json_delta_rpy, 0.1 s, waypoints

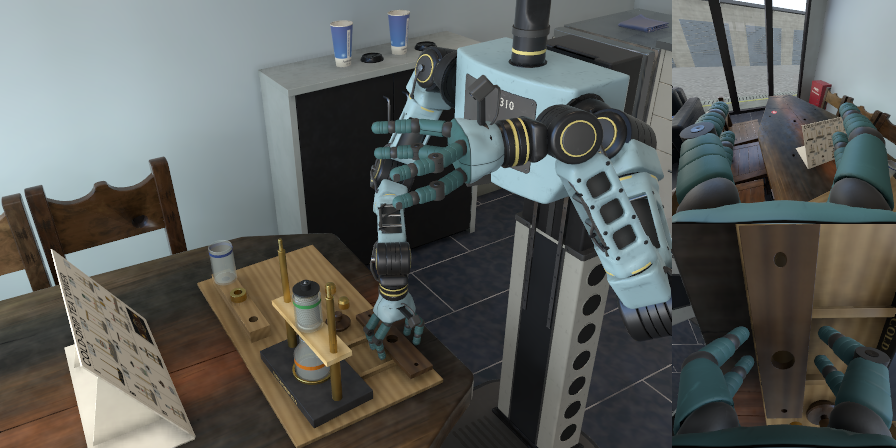R 326 -37 35, 0 1 -100, 100 0 0, 72, tips 18 -44 131, 19 44 131, -19 44 131, -19 -44 131. L 518 271 645, 93 -37 -7, -37 -93 2, 112, tips 19 66 131, 19 -66 131, -19 -66 131, -19 66 131. Base. Camera 900 886 992, -38 -77 -51, -88 47 -6

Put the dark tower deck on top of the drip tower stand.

{"right": {"position": {"x": 0.2, "y": -0.2, "z": 0.0}, "rotation": {"roll": -0.2, "pitch": 0.1, "yaw": -0.2}, "grip": 0.43, "thumb": {"thumb_x": 0.0, "thumb_y": 11.0, "thumb_z": 0.0}, "index": {"index_x": 0.0, "index_y": -12.0, "index_z": 0.0}, "middle": {"middle_x": 0.0, "middle_y": -12.5, "middle_z": 0.0}, "ring": {"ring_x": 0.0, "ring_y": 12.0, "ring_z": 0.0}}, "left": {"position": {"x": 0.3, "y": -0.2, "z": -0.1}, "rotation": {"roll": 0.0, "pitch": 0.1, "yaw": -0.7}, "index": {"index_x": 0.0, "index_y": -0.1, "index_z": 0.0}, "middle": {"middle_x": 0.0, "middle_y": -0.1, "middle_z": 0.0}}, "base": {"forward": 0.3, "left": 0.5, "turn_left": 0.0}}
